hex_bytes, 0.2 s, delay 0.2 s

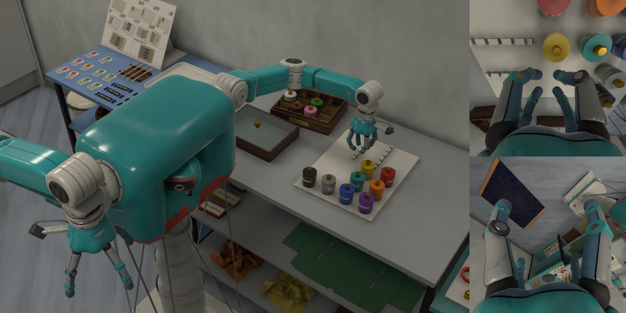R -271 804 646, 0 100 0, 61 0 80, 126, tips 0 -73 123, 72 0 123, 0 72 123, -72 0 123. L 388 1197 1442, -1 100 0, 13 0 -99, 28, tips 0 21 123, 21 0 124, 0 -21 123, -20 0 123. Base. Camera 2109, -2 65 76, 100 3 0

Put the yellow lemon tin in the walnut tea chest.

8008008008008008000008008008008008008008008008008008008008458938197F38127E1C65800800800800800800800800800800800800800800800
